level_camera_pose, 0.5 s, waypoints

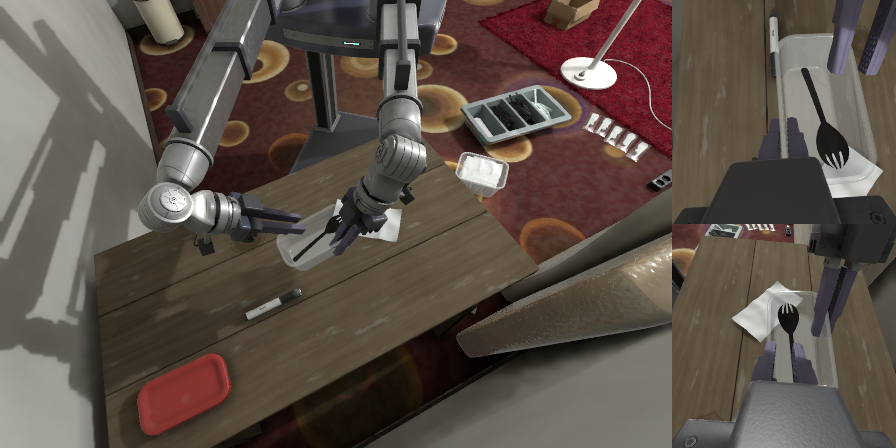R -116 536 314, 67 69 26, 38 -2 -93, 18. L -37 578 282, -46 87 -18, -47 -6 88, 7. Camera 696, -6 86 50, 100 7 0
R471634329567569526538498407018 L491644320454587482453494588007

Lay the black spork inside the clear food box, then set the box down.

R471634329568569526538498407018 L511643308470584455412494548007
